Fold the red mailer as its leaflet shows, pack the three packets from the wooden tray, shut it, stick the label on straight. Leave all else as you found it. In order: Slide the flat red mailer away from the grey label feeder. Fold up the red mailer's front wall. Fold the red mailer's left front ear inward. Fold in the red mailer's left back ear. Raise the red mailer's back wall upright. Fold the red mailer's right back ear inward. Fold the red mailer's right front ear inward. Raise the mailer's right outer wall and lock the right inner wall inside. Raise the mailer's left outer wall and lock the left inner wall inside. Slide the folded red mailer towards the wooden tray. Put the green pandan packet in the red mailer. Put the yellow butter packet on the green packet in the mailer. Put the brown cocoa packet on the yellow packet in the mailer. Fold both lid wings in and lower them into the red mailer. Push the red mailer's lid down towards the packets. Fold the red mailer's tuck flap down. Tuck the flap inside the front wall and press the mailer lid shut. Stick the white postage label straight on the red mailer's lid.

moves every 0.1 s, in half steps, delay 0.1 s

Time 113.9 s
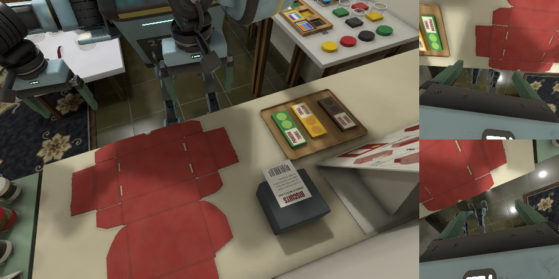C557 R406603344500600499401500483110e338562376 L491592342500600500401500483110e558550378

hold
R500494500e502518490 L500494500e501518492
R502480501e507536479 L500478500e495544476
R502466501e512540472 L500466500e488548473
R500462500e515536474 L501462498e482540477
R500470500e518532479 L500470500e479534482
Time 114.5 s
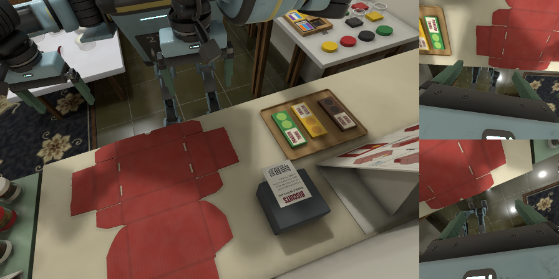C557 R406597344500600499401500484110e340568372 L490586342500600500401500483110e557557375

Re513526486 L500488500e488524488
Le495512496
R500502500502498501500
hold
hold
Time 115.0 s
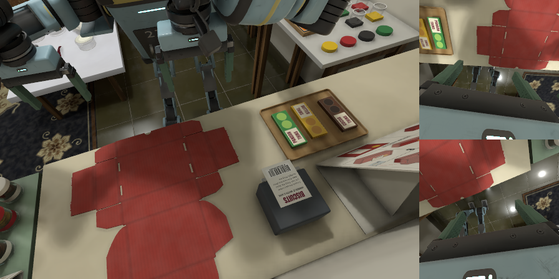C557 R406595344499600500401499483110e343573369 L491584342500600501401500483110e554562372

hold
B498497503
B493490509
B487482517
B481476523
B478471527
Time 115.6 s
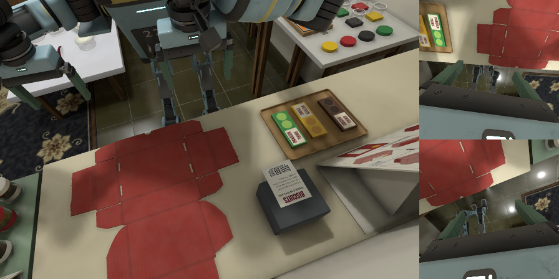C557 R406595344499600500402499481110e341573368 L490584345500600501402500481110e552562377

B476468529
B476467530
B478470528
B481474525
B486481519
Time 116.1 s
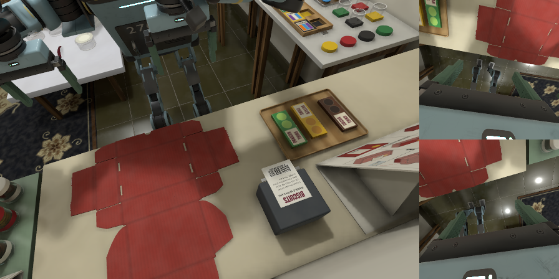C557 R398595349500600500404499470110e332573364 L482583358500600500404500470110e541562396

B491488512
hold
hold
hold
hold
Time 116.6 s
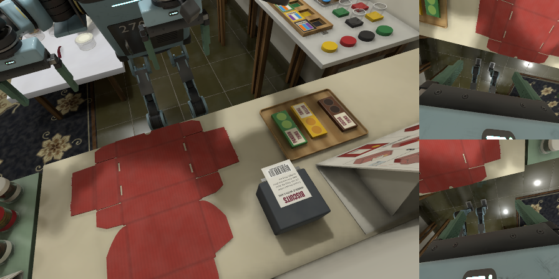C557 R397595349500600499406499467110e330573363 L480583362500600500406500467110e537562403

R497500501
hold
hold
R503500493500498500460 L502500494500502500460
R520504458495490502460e515484489 L509504469498514495460e492480499
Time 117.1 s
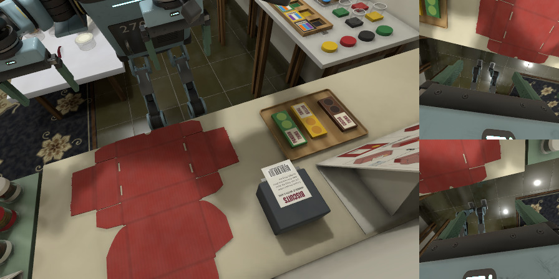C557 R397595349500600499406499467110e330573363 L480583362500600500406500467110e537562402

R535506422490480502460e529466482 L516508442496528490460e487462501
R543508403486476503460e537458479 L521510431494534489460e484456502
R544512401484474502460e541460480 L521512431494534489460e478460500
R544516401484472502460e546476478 L522514433494534489460e475460498
R544518401483470504460e550494475 L519516434494536489460e476476496
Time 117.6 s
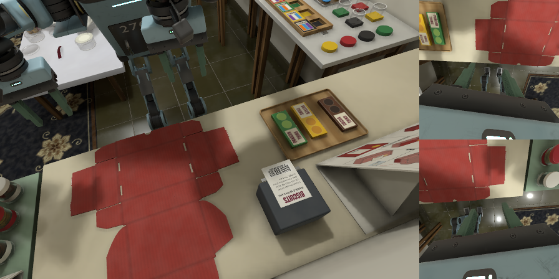C557 R405597330498600491413494451048e338566359 L484586348507600496401507489053e533553402

R544524401481470503466e551504476 L518520436492536488462e476496490
R542530405481468503500e548510479 L517526440492534488500e478510486
R540534411481468503500e545514482 L516526442494534489500e478514486
R540536417481468503500 L514528445494534489500e479514487
R537542422481468503500 L516532448494534489500e485518489
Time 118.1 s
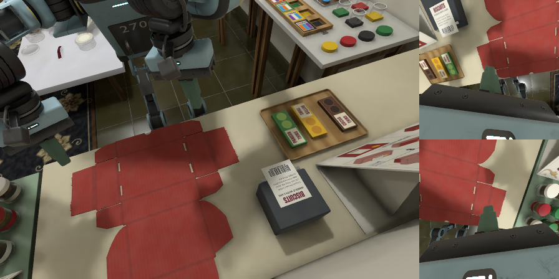C557 R417604305500597476430483430000e351566353 L489591331515598487404518521000e526552399

R535548428481466503500 L513536449492534488500e487518490
R530552434481466503500 L512538451492534488500e491522492
R527556442481468503500e520536493 L511538453494534489500e491530490
R524558447481468503500 L510542456494534489500e494528493
R521566455483466504500 L511548459494534489500
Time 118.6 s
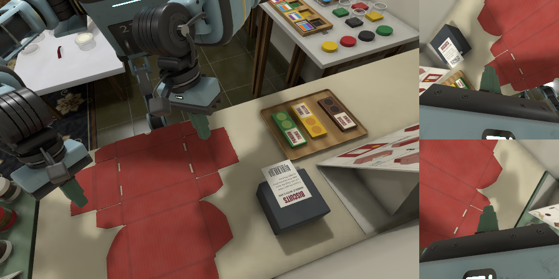C557 R426616287506592462455469417000e359573350 L493601318520595476418529549000e522558397

R518566462482466501500 L510548461494536489500
R514566471484470502500 L509550465494534489500
R508542482488482502500 L508552466492534488500
R505514493 L506556470494534489500
R502500501 L505558472494534489500
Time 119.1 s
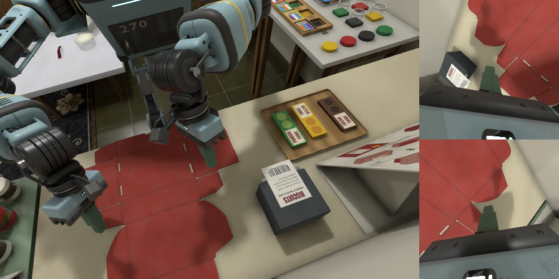C557 R430632278515587453479456413000e361582350 L495614307520591464441540570000e522566395

L505562474494534489500
L504566476494534489500
L504562480493532491500
L503538488496520494500
hold
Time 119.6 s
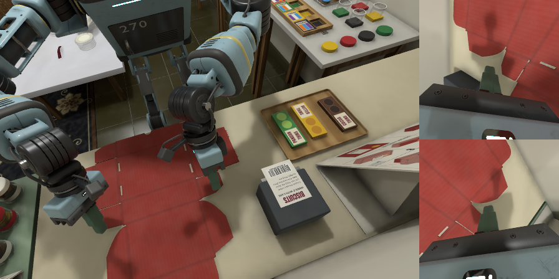C557 R430632278515587452479456413000e361582350 L496631301516587454470549582000e523576395

hold
hold
R501536492 L503536493e491512501
R501566487 L506566485
R499564491 L505564489
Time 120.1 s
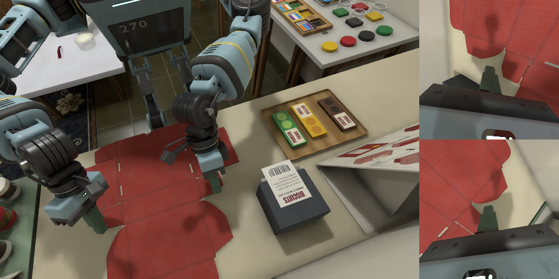C557 R430635277516586452478456413000e362583350 L497635300515587453473550582000e522578395

R498534499 L500536500
R496514514 L496514516
R491506527 L489512530
R486506538 L485512546
R484506548502498501500e459494509 L480512557
